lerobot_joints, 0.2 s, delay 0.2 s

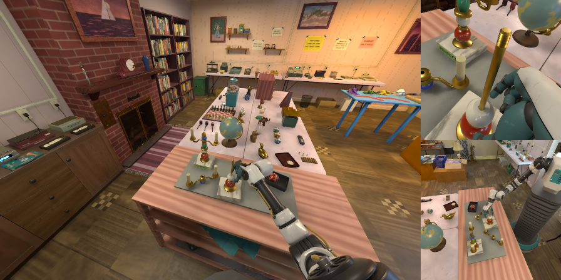R joints 8 31 97 35 -61 31, 516 -359 923, 14 38 -91, 94 -34 0, 38, tips 15 10 124, 15 83 125, 6 43 73, -10 42 64, -22 40 57. Torso joints 436. Base. Camera 74 -37 1556, 75 -31 -58, -38 -93 0
{"j1.pos": 8.0, "j2.pos": 30.9, "j3.pos": 97.2, "j4.pos": 35.2, "j5.pos": -61.0, "j6.pos": 31.4, "grip.pos": 40, "thumb_x.pos": 15.2, "thumb_y.pos": 10.1, "thumb_z.pos": 124.2, "index_x.pos": 14.9, "index_y.pos": 83.3, "index_z.pos": 125.4, "middle_x.pos": 6.5, "middle_y.pos": 43.2, "middle_z.pos": 73.5, "ring_x.pos": -10.0, "ring_y.pos": 41.6, "ring_z.pos": 63.7, "little_x.pos": -22.0, "little_y.pos": 40.1, "little_z.pos": 57.4, "t1.pos": 436.0, "forward.pos": 0.0, "left.pos": 0.0, "turn_left.pos": 0.0}

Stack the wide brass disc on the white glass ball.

{"j1.pos": 11.0, "j2.pos": 37.9, "j3.pos": 85.6, "j4.pos": 44.8, "j5.pos": -54.7, "j6.pos": 26.1, "grip.pos": 49, "thumb_x.pos": 15.1, "thumb_y.pos": 4.1, "thumb_z.pos": 124.2, "index_x.pos": 14.9, "index_y.pos": 89.3, "index_z.pos": 125.4, "middle_x.pos": 6.5, "middle_y.pos": 43.7, "middle_z.pos": 73.2, "ring_x.pos": -10.0, "ring_y.pos": 40.2, "ring_z.pos": 65.2, "little_x.pos": -20.9, "little_y.pos": 39.8, "little_z.pos": 59.0, "t1.pos": 436.0, "forward.pos": 0.0, "left.pos": 0.0, "turn_left.pos": 0.0}
